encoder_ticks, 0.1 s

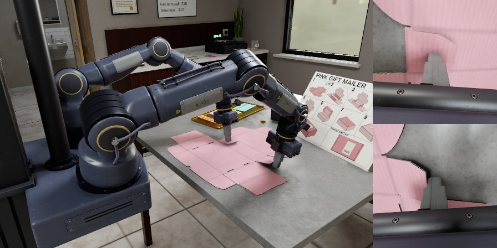R joints 8 74 6 49 -16 57 1, 647 -188 17, 0 21 -98, 1 -98 -21, 0. L joints -4 77 0 49 -10 55 10, 645 79 21, 0 -21 -98, 1 -98 21, 0. Torso joints 578. Base. Camera -94 -783 545, 48 79 -37, 84 -53 -4
2142,2890,2113,2603,1864,2700,2063,0,2002,2927,2047,2600,1939,2673,2165,0,578,0,0,2048

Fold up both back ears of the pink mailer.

2133,2881,2113,2607,1865,2706,2071,0,2004,2933,2047,2596,1939,2672,2164,0,577,0,0,2048
